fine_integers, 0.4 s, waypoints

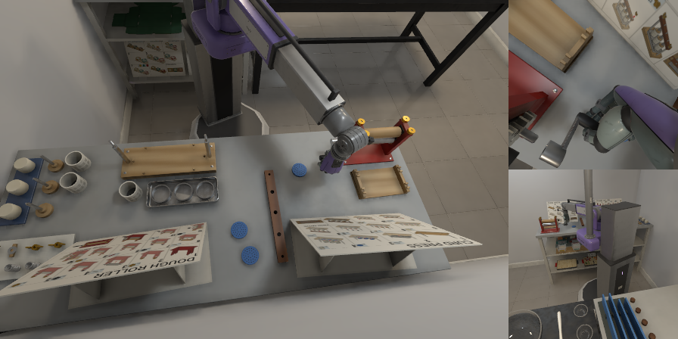R 718 91 915, -64 27 -72, 66 -28 -70, 16, tips 15 32 122, 24 62 123, 6 64 122, -8 29 64, -17 31 57. Base. Camera 949 -412 1705, -35 26 -90, 47 88 7
71788,9080,91520,-20366,-13485,5482,1615,1481,3183,12152,2429,6236,12283,615,6359,12222,-750,2912,6420,-1692,3091,5673,0,0,0

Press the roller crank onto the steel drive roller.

72682,10172,91209,-20361,-13479,5484,170,1811,5395,11220,2225,5035,11979,530,5298,11771,-773,2941,6291,-1633,3100,5756,0,0,-4
